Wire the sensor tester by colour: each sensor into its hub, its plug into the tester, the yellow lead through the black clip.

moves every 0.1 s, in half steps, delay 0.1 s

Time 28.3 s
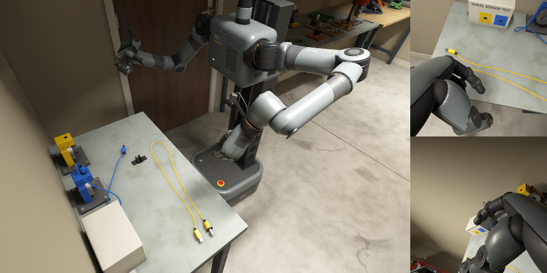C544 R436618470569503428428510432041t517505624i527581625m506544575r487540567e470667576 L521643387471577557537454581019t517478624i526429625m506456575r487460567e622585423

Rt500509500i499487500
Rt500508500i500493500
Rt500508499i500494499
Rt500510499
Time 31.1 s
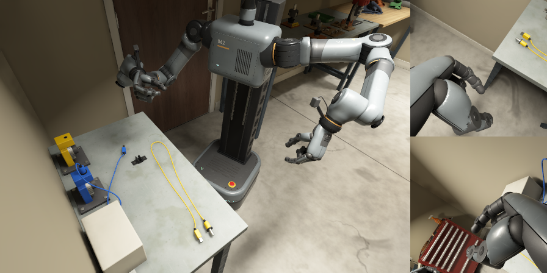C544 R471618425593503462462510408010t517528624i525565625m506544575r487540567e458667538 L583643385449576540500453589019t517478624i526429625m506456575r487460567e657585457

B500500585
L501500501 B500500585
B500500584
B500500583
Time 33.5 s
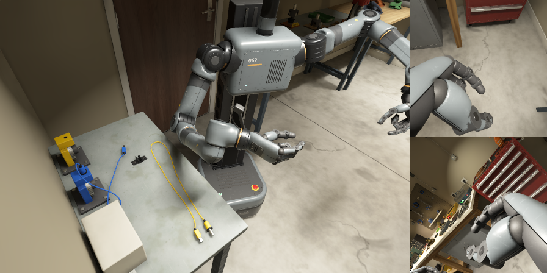C544 R574618368592503538538510408010t517528624i525565625m506544575r487540567e487667441 L682643417436576493438454563019t517478624i526429625m506456575r487460567e683585528

B548500502
B537500502
B523500501
B509500500
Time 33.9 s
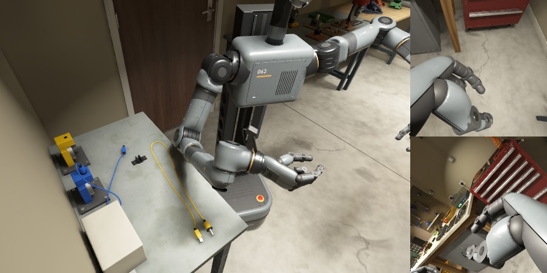C544 R579619349592503539538510408010t517528624i525565625m506544575r487540567e492667420 L688644399436576493438453563019t517478624i526429625m506456575r487460567e688585508

B501500494
B499500485
B500500473
R497502494 L497502494 B500500462
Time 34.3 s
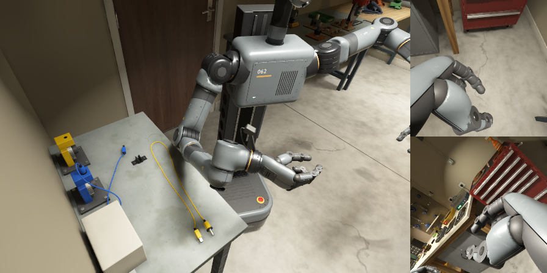C544 R576618349593503536536510407010t517528624i525565625m506544575r487540567e492667419 L686643396436576494439454564019t517478624i526429625m506456575r487460567e689585504

L497502494501502499500 B500500453
L497498497 B500500446
R497498503 B500500439
B500500433
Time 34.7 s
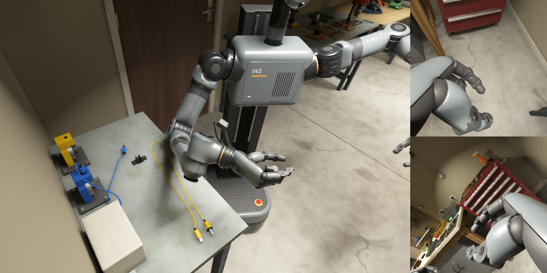C544 R557618349597503523522510403010t517528624i525565625m506544575r487540567e484667429 L672643379436577504449454573019t517478624i526429625m506456575r487460567e691585488

R499502499 L499500499 B500500428
B500500423
B500500420
B500500418
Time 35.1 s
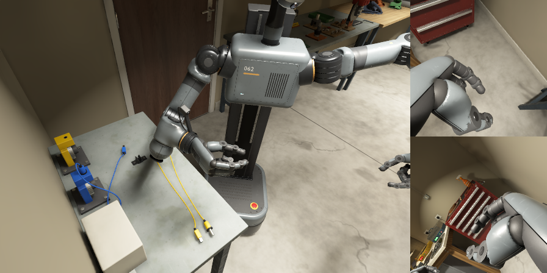C544 R528618354600503501501510400010t517528624i525565625m506544575r487540567e475667448 L647643359438577518466454582019t517478624i526429625m506456575r487460567e690585461

R499498501 B500500418
B500500418
B500500420
B500500424
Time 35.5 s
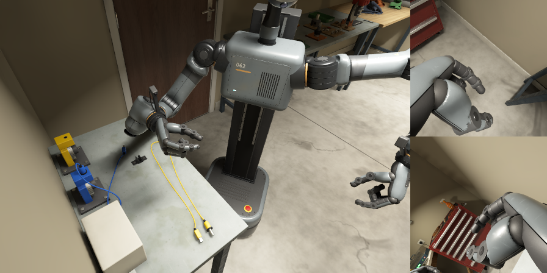C544 R498618368597503477477510403010t517528624i525565625m506544575r487540567e469667472 L615643344444577532487454588019t517478624i526429625m506456575r487460567e681585433

B500500429
R501500501 B500500437
B500500443
B500500452
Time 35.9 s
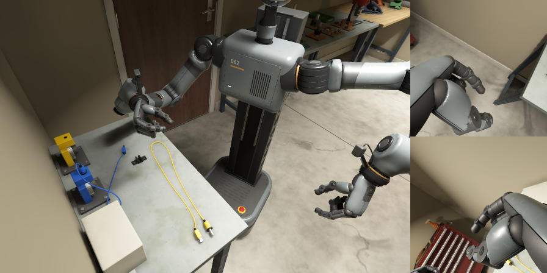C544 R476618385590503458457510410010t517528624i525565625m506544575r487540567e469667493 L586643337452577543505454588019t517478624i526429625m506456575r487460567e668585410

R501500499 L503500500 B500500460
R501500499 B500500469
B500500480
L503500500 B500500490
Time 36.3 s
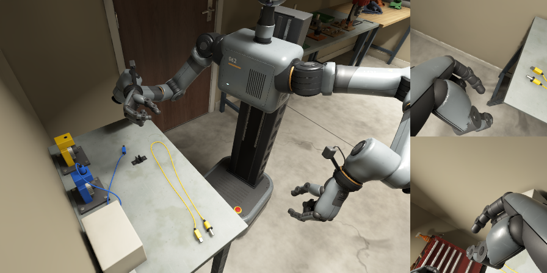C544 R466618396585503448448510415010t517528624i525565625m506544575r487540567e472667505 L569643336457577548515454587019t517478624i526429625m506456575r487460567e658585398

R504498498 L504500501
hold
R501500499
hold
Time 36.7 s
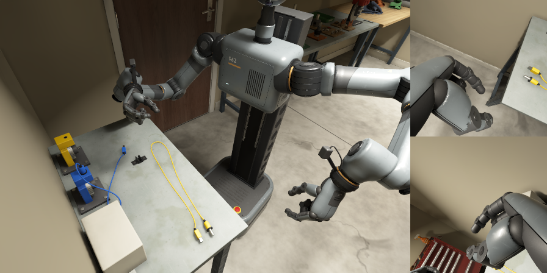C544 R466618397585503447447510416010t517528624i525565625m506544575r487540567e472667507 L569643336458577548516454587019t517478624i526429625m506456575r487460567e657585397

hold
hold
hold
R503500497
R509500490501498499500
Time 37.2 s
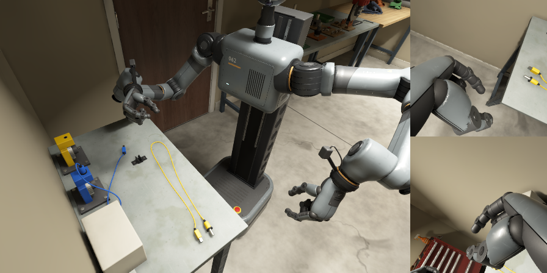C544 R466618396585503447447510416010t517528624i525565625m506544575r487540567e472667507 L569643336458577548516454587019t517478624i526429625m506456575r487460567e657585397

R524502476506494497500
R544504461510490495500
R563506446515486495500
R582508434520484496500
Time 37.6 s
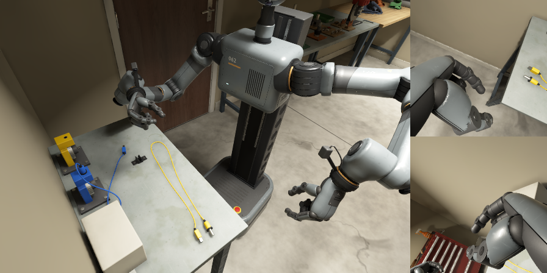C544 R473619390588503452452516414010t517528624i525565625m506544575r487540567e471666503 L569643337458577548516454587019t517478624i526429625m506456575r487460567e657585397

R599514428524484498500
R614522426527484500500
R626532428531484504500e477460427
R634546433534484510500e476450423
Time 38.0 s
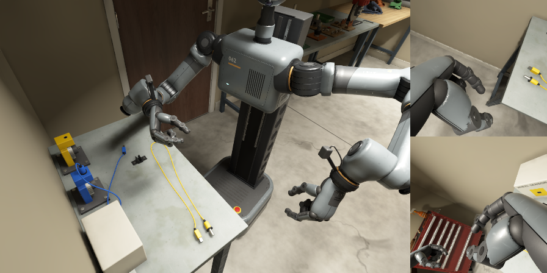C544 R495623375593509465464532413010t517528624i525565625m506544575r487540567e466661490 L569643336458577548516454587019t517478624i526429625m506456575r487460567e657585397

R633560441537488515500e477442422
R628574449538494521500e481434420
R613588460537500528500e485428421
R589598468533506535500e490422425
